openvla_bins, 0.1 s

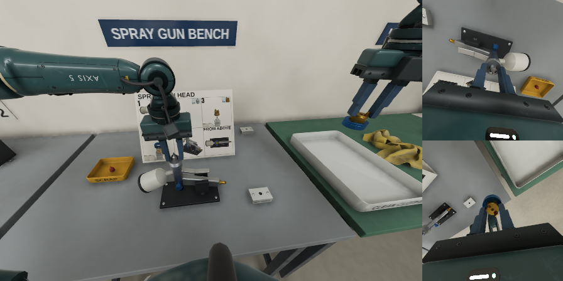R 356 -69 329, -1 80 60, 96 17 -22, 28. L -104 43 399, 0 80 60, -99 9 -12, 26. Base. Camera 456, 0 -80 -60

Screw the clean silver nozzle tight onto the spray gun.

128 128 128 128 128 128 0 128 128 128 128 128 128 61 128 128 128
